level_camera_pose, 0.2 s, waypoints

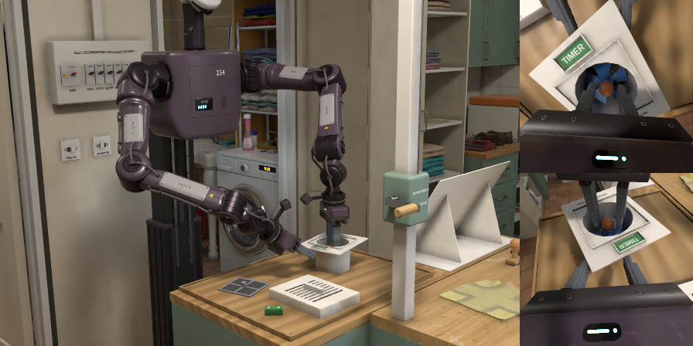R 118 577 1717, 71 57 40, 49 0 -87, 55. L 203 568 1756, 0 100 0, -23 0 97, 35. Base. Camera 648, 0 20 98, 100 2 0
R530644679571557540549500413055 L551642689500600500477500597035 B500500500

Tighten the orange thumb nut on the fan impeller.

R530644679571557541549501413055 L551642689500600500465500594035
